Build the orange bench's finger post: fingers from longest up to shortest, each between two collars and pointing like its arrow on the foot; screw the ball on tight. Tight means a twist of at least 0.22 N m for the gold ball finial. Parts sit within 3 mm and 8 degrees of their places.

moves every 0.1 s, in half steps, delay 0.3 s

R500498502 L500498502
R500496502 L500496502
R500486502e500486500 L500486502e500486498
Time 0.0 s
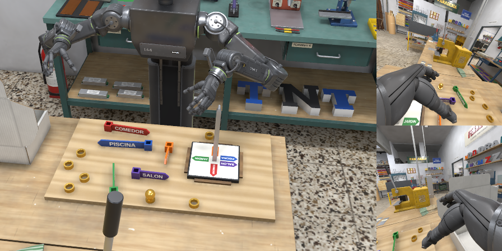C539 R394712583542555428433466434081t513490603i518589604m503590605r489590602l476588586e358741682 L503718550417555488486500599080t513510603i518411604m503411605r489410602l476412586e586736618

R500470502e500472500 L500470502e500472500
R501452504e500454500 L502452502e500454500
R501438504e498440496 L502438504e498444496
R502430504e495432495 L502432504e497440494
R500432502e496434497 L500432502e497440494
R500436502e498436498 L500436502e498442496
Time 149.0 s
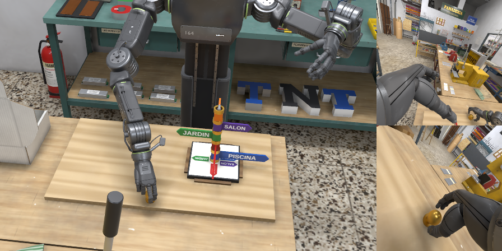C539 R473772496500600500527500404044t512511604i519564605m505571605r492534555l482532550e446707588 L583661521418555486483500598080t513510603i518411604m503411605r489410602l476412586e638688603

Rt500504500i500496500m500495500
Rt500499500i500498500m500495500
Ri500501500m500495500
Rm500495500
Rm500495500
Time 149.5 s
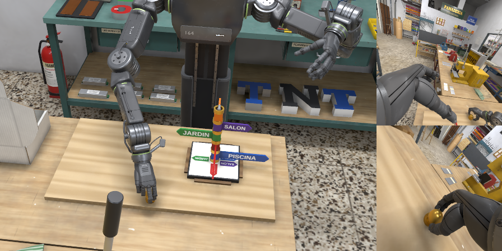C539 R473773496500600500527500404033t512516605i520559605m505563605r492534555l482532550e447708587 L583661521418555486483500598080t513510603i518411604m503411605r489410602l476412586e638688603

Rm500495500
Rt501504500i500499500m500499500
Rt501511498i500496499m500497498r500500499l500501499
Rt501513498i500495499m500497498r500500497l501500498
Rt500511498m500495498
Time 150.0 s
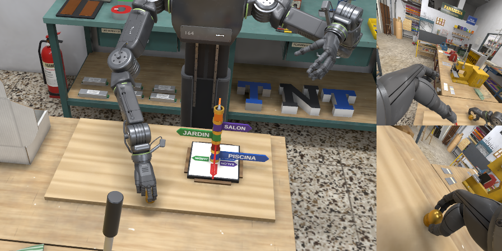C539 R473773496499600500527500404032t512514604i520560605m505557605r492534555l482532550e447707587 L583661521418555486483500598080t513510603i518411604m503411605r489410602l476412586e638688603

Rt500513498i499493499m500492498l501500498
R498498504t500515497i499492498m500491497r500500498l501500498
Rt501516496i499492498r500500498 L498496504
R498488504r500500498l500500498e504486498 L498488504e498492496
R498472504r500500498l500500498e504470498 L498472504e498476496
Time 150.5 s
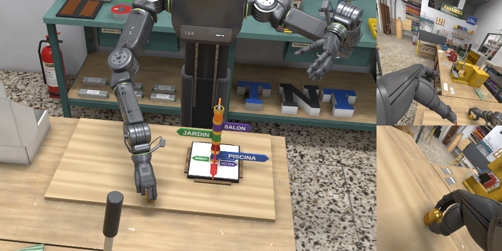C539 R473773496499600500527500404028t513517604i520558605m505557605r492534553l483533548e447708587 L583661521418555486483500598080t513510603i518411604m503411605r489410602l476412586e638688603

R498452504r500500498e502452498 L496452504e495458494
R499436506e498442498 L496436504e495444490
R499430506r499501498l500501499e498438498 L496430504e495440490
R498432504e502440498 L498434504e495442492
R498436504t502519496i499491498m499491497l500501499e504442498 L498438502e495444494
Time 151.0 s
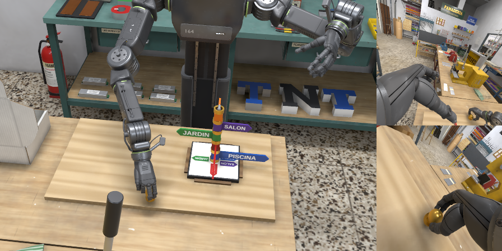C539 R473770496499600500527500404027t512517604i520557605m505556605r492533550l483533545e446704587 L583658521418555486483500598080t513510603i518411604m503411605r489410602l476412586e638685603

R498442504t502521495i499490498m499489496r500501499l500501499e508444497 L498446502e498446496
R498454504t502523493i498489497e514448499 L498456502e500450502
R498472504m500488495r500501499l500501499 Le500466502
Rr500501499
hold
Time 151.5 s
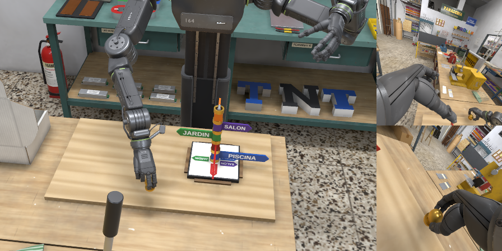C539 R473757496499600500527500404026t513518604i520558605m505556605r492534548l482534544e445693587 L583646521418555486483500598080t513510603i518411604m503411605r489410602l476412586e638674602

hold
R503490508500494500500
R509480513500488500500
R520464522500478500500
R529450529500470498500
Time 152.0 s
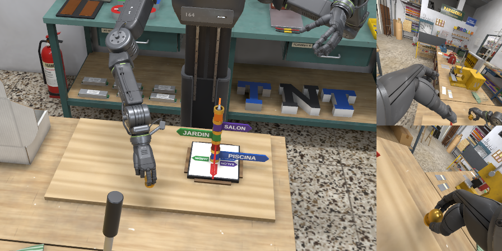C539 R473754496499600500527500404026t513518604i519558605m505556605r492536547l482535543e446688587 L583643521418555486483500598080t513510603i518411604m503411605r489410602l476412586e638670603

R540436538500460498500
R545428544500454498500
R551422545500450500500
R553422547500448500500
R555422549500448500500
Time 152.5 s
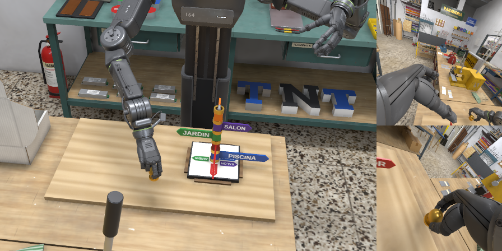C539 R477748500500600500541500409026t513518604i519558605m505556605r492536547l482535543e441687589 L583643521418555486483500599080t513510603i518411604m503411605r489410602l476412586e638669603

R555424551500446498500e487472495
R555424551502446498500
R557424551502446498500
R559428552502448500500
R561428552500448500500
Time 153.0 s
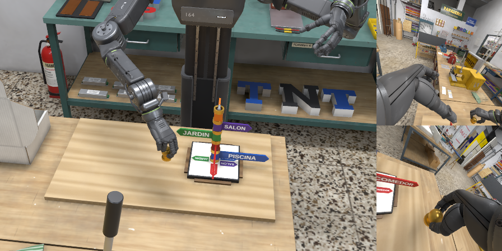C539 R488734508499600499569500427026t513518604i519558605m505556605r492536547l482535543e435683590 L583643521418555486483500599080t513510603i518411604m503411605r489410602l476412586e638669603

R562430554500446500500
R562432556502446498500
R564436558502446498500t501522494m500489496
R566438558502448498500
R568442560500448500500e534472477
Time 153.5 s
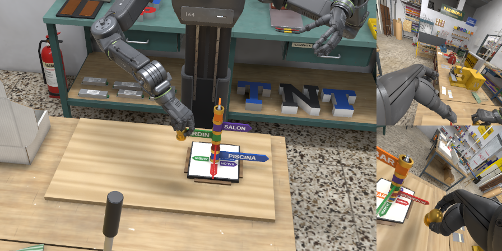C539 R499720517500600499589500455026t513518604i519558605m505556605r492536547l482535543e436678588 L583643521418555486483500598080t513510603i518411604m503411605r489410602l476412586e638669603

R568448562500448500500e534460475
R571458563500446500500e536452474
R571466563502448500500e540454476
R568478562502450500500e542464480
R564488556502456500500e544470482
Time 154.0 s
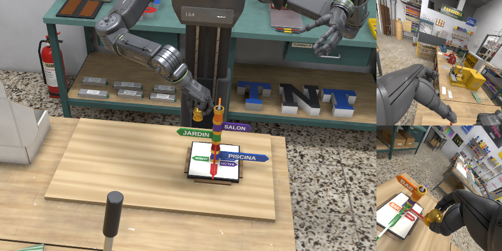C539 R512709528500600500599500489026t512518604i519557605m505556605r492536547l482535543e440673584 L583643521418555486483500598080t513510603i518411604m503411605r489410602l476412586e638669603

R551496545500464498500e539478484
R538500534500474498500e529482489
R520502522
hold
hold
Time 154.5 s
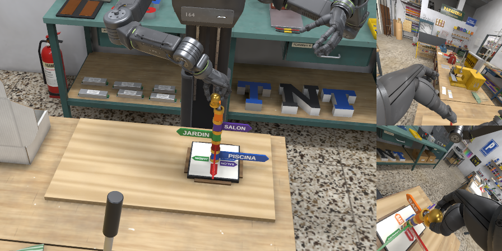C539 R525705539500600500598500521026t512518604i519557605m505556605r492536547l482535543e448666580 L583643521418555486483500598080t513510603i518411604m503411605r489410602l476412586e638669603

hold
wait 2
R498500504502500500500
R498502504504500500500
R500504502506500499500e512496497
R500506502508500499500e512490497
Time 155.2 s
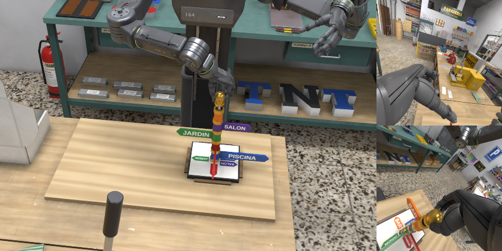C539 R528706541501600500596499527026t512518604i519557605m505556605r492536547l482535543e449665579 L583643521418555486483500598080t513510603i518411604m503411605r489410602l476412586e638669603

R500508502e514492495
R498510502e510500497
R498512504e508502497
R498512504
R498510504
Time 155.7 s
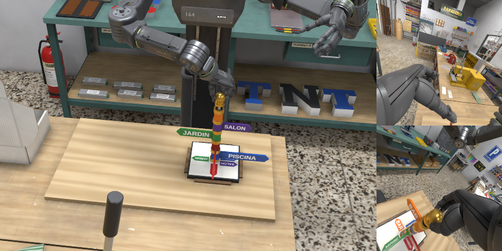C539 R529707541501600504596498527026t512518604i519557605m505556605r492536547l482535543e450664579 L583643521418555486483500598080t513510603i518411604m503411605r489410602l476412586e638669603

R498508504
hold
hold
R498500504
hold
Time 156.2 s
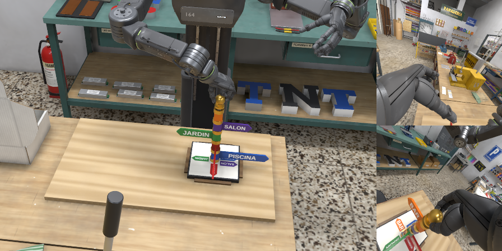C539 R529709541501600505596498527026t512518604i519557605m505556605r492536547l482535543e451664579 L583643521418555486483500598080t513510603i518411604m503411605r489410602l476412586e638669603

hold
R498500504502518500500
R498500504502540502500
R498500504500570504500
R498500502500596504500e447462513
R498500504500612504500
R498498504500620502500
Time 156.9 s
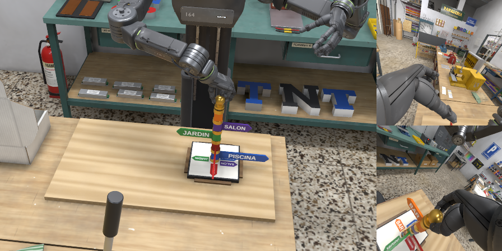C539 R529709541501600505598498520026t511517604i519557605m505556605r492536547l482535543e449664579 L583643521418555486483500598080t513510603i518411604m503411605r489410602l476412586e638669603

R498500504500622502500t504523493
R499500506498622502500e508438499
R499498506498624502500
R501498506498626504500
R501498506498626504500t507522494e568482481
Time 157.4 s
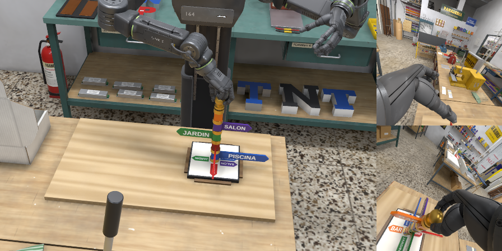C539 R529710541499600505588503452026t510518604i519557605m505556605r492536547l482535543e441654581 L583643521418555486483500598080t513510603i518411604m503411605r489410602l476412586e638669603

R501498506498620504500e585468482
R501498506498588504500
R501498506498554502500
R503498506498524502500
hold
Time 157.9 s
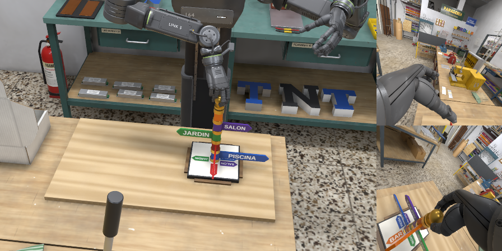C539 R528710541501600505525505403026t510518604i519557605m505557605r492536547l482535543e450647579 L582643521418555486483500598080t513510603i518411604m503411605r489410602l476412586e638669603

hold
hold
R503498506t505517496i499491498m500491497
R503496506t502506499i500497499m500497499
Rt500499500i500501500m500501500
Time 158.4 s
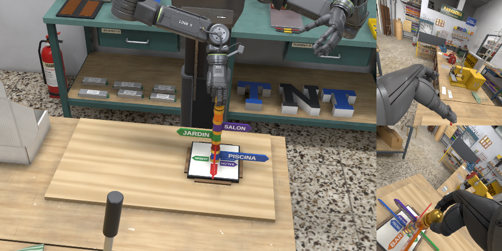C539 R528710541501600504502504400026t511518604i519557605m505557605r492536547l482535543e455645578 L582643521418555486483500598080t513510603i518411604m503411605r489410602l476412586e638669603

R502496504t500499500i500501500m500501500
R499496492496500500500t500498500i500502500m500501500e506496499
R500496480492498501500t501498500i500502500m500501500e506496499
R505496473490494501500t501495500i500505500m500506500r500499501l500499501e510496499
R515496470494488501500t502493500i500509500m500510500r500499503
R519498472496482500500t504496500i500508500r500499506l500498504
R521498470498480500500t505501500i500506500r500499505l500499503
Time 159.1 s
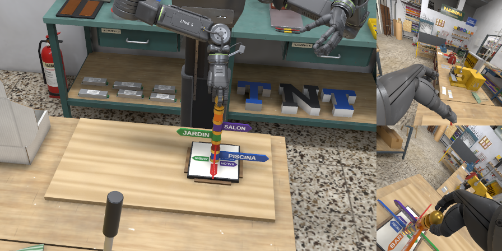C539 R529709540500600502502502400034t510513604i520560605m505559605r492536547l482535543e456644578 L583643521418555486483500598080t513510603i518411604m503411605r489410602l476412586e638669603

R515500470498478498500t505505500l501499505
R507500469498478498500t502509500r500500502
R493500473498478498500t499510500r500500502l501500503
R482500478500478500500t496511500
R475500488500478500500t493510500r500500502l500500501
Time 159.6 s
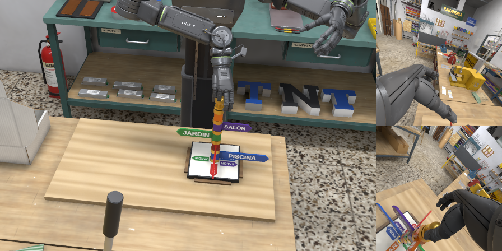C539 R532709535500600500512500401056t516500604i520569605m505569605r492534552l482533547e458645578 L583643522418555486483500598080t513510603i518411604m503411605r489410602l476412586e638669603

R470500497500478500500t492508500
R469502509498478500500t490503500
R472502519498478500500t488497501
R481502530498478500500t486492501
R490502537500478500500t485487501
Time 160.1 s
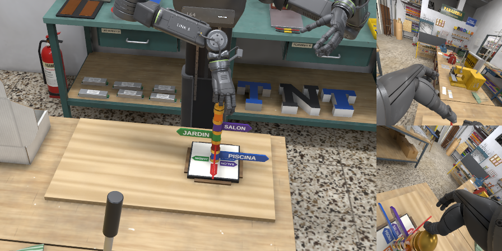C539 R532709531500600500526500403041t523515604i520570605m505569605r492534555l482533550e454646578 L583643521417555486483500598080t513510603i518411604m503411605r489410602l476412586e638669602

R504502540500476500500t489482501
R516502537500478500500t496480500e500498500
R527502527500478500500t501484500e512500497
R532500517500478500500t505490500e516496496
R533500505500478500500t508495501
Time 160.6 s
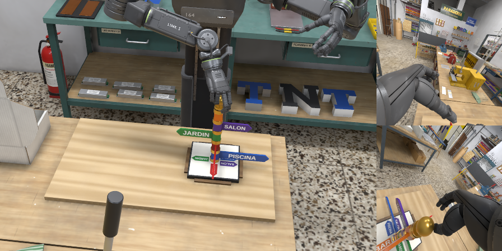C539 R528709534500600500539499408040t503517603i520570605m505569605r492534555l482533550e449645580 L582643521418555486483500599080t513510603i518411604m503411605r489410602l476412586e638669603

R530500495500478500500t511500501
R525500487500478500500t513505501
R520500480500480498500t512509501
R510502475500480498500t507512501
R499502472500478498500t501513500
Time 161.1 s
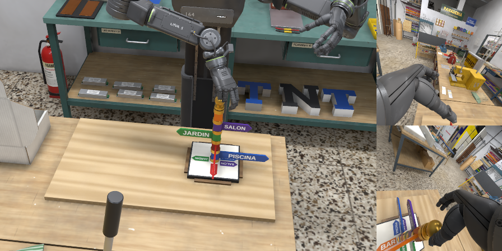C539 R533709537500600500553500415061t504496603i520570605m505569605r492534555l482533550e451645579 L583643521418555486483500599080t513510603i518411604m503411605r489410602l476412586e638669603

R486502477498478500500t497512500
R474500484498478500500t493512500
R467500495498478498500t490509500
R466502505498478498500t487503500
R470502517498478498500t487496501
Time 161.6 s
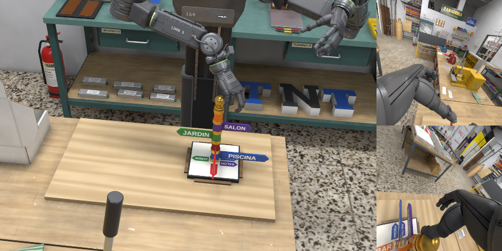C539 R537709534500600501564500423051t525506604i520570605m505569605r492534555l482533550e453646579 L584643521417555485483500598080t513510603i518411604m503411605r489410602l476412586e638669603

R475504529498478500500t487490501
R483504536500478500500t489484502
R494504541500478500500t494479502
R508502539500478500500t499477502
R522502536500478500500t504481501e510502497
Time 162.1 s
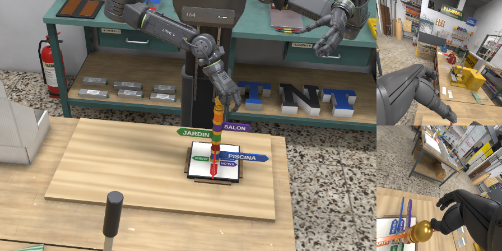C539 R533709534501600500574499433031t512526602i520570605m505569605r492534555l482533550e447647580 L583643521418555486483500598080t513510603i518411604m503411605r489410602l476412586e638669603

R531502527500478500500t508488500
R534500515500478500500t512496501
R530500501500480500500t513502501
R525500491500480500500t512507501
R518502482500480500500t507511501
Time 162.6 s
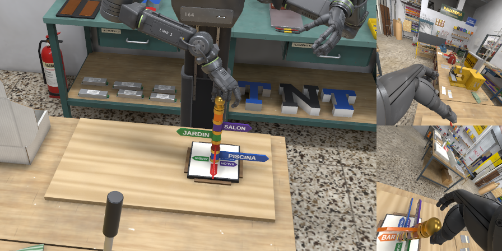C539 R533709540500600500583499445059t502498603i520570605m505569605r492534555l482533550e447647580 L582643521418555486483500599080t513510603i518411604m503411605r489410602l476412586e638669603

R510502477500478498500t502512500
R498502476500478498500t498512500
R486502477500478498500t493512500
R474502484500478498500t490510501
R467502491498478498500t485506501
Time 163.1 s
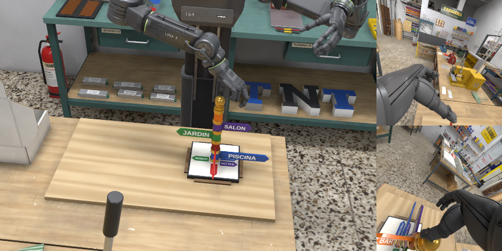C539 R539709539500600500590500457057t523500604i520570605m505569605r492534555l482533550e451650579 L583643522418555486483500598080t513510603i518411604m503411605r489410602l476412586e638669603

R464502504498478500500t486499501
R465504513498478500500t485492501
R468504525500476500500t487486501
R477504534500478500500t491480501e480510506
R488504539500478500500t498477501e490506503
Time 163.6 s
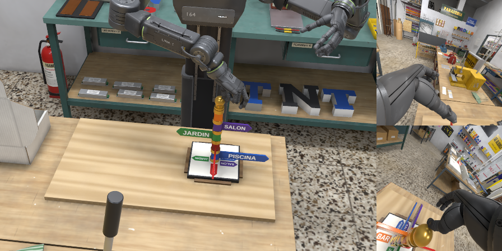C539 R537709536501600500595499470034t519523603i520570605m505569605r492534555l482533550e449654579 L583643521417555486483500598080t513510603i518411604m503411605r489410602l476412586e638669602

R500502542500478500500t502479501
R514502539502478500500t507485501
R523500530502478500500t511493501
R528500517502480500500t514499501
R529500505500480500500t516505502
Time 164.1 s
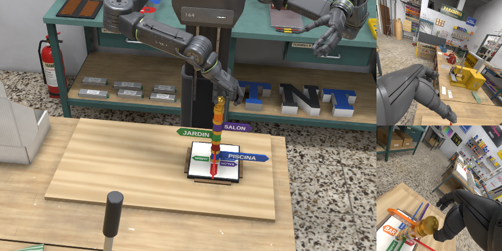C539 R533709540500600500599500484052t499505602i520570605m505569605r492534555l482533550e446656580 L582643521418555486483500599080t513510603i518411604m503411605r489410602l476412586e638669603

R528502495500480500500t512511501
R523502486500478500500t505514501
R512502481500478498500t499515500
R500502476500478498500t494513500
R486502477500478498500t490511500
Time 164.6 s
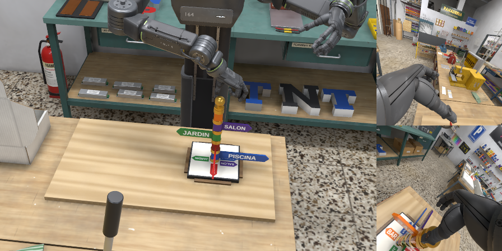C539 R537709544500600500600500498062t520495604i520570605m505569605r492534555l482533550e451658579 L582642521418555486483500599080t513510603i518411604m503411605r489410602l476412586e638669603

R474502480500478498500t486507501
R462504486500478498500t487499501
R455504490498478500500t487493501
R446504505498478500500t487487501
R441504518500478500500t491481502e469504507
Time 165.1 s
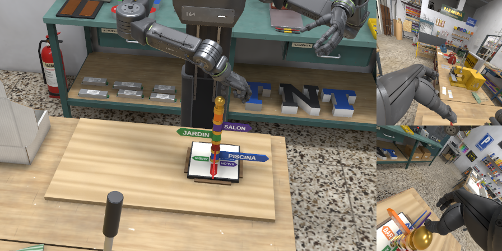C539 R539709541500600501599500512038t524519603i520570605m505569605r492534555l482533550e456661578 L583643521418555485483500598080t513510603i518411604m503411605r489410602l476412586e638669603

R448504519500484500500t496477502e471504507
R461502516t502480501e479500506
R481500510t505493501
Rt506503501
Rt506506501
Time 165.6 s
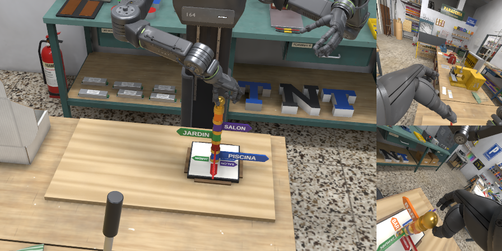C539 R531710540500600500597500526047t505510604i520570605m505569605r492534555l482533550e451662579 L583643521418555486483500598080t513510603i518411604m503411605r489410602l476412586e638669602

R498500500t504505500
Rt502503500
hold
hold
hold
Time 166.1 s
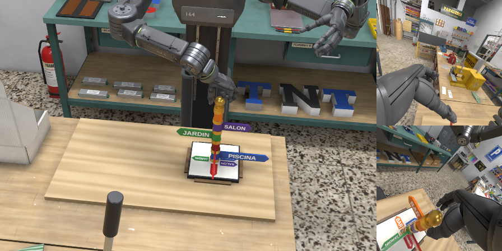C539 R529710541500600500596500527050t512507605i520570605m505569605r492534555l482533550e450662579 L583643521417555486483500598080t513510603i518411604m503411605r489410602l476412586e638669603

R513498507
R523496512
R524496522
R519498530
R517498534
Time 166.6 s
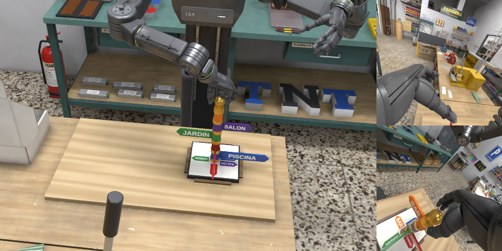C539 R529710541500600500596500527048t513509605i520570605m505569605r492534555l482533550e450662579 L583643521418555486483500598080t513510603i518411604m503411605r489410602l476412586e638669603

R519498534t502506500
R527498527t503509500
R532500519t503512500
R537500506t502514500
R536502494t499515500
